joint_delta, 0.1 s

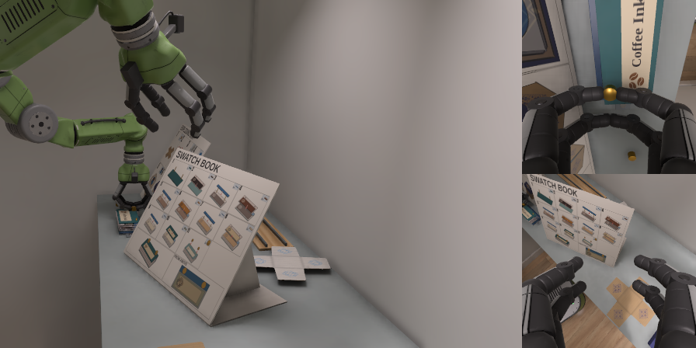R joints 19 -14 96 39 90 -136 81, 553 -199 400, 33 52 -79, 84 -54 0, 63, tips 18 -40 147, 18 40 147, -18 40 147, -18 -40 147. L joints 46 2 25 62 35 -109 -2, 377 500 30, 0 1 -100, -99 -15 0, 10, tips 18 13 130, 18 -12 131, -18 -4 130, -18 7 130. Torso joints 834. Base. Camera 604 -985 496, 10 97 -22, 99 -9 6

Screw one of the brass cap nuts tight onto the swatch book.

R500500500500500500500501t500500500i500501500m500500500r500501500 L491519481498500502254490t500493496i500510495m500509495r500491495 B500500500
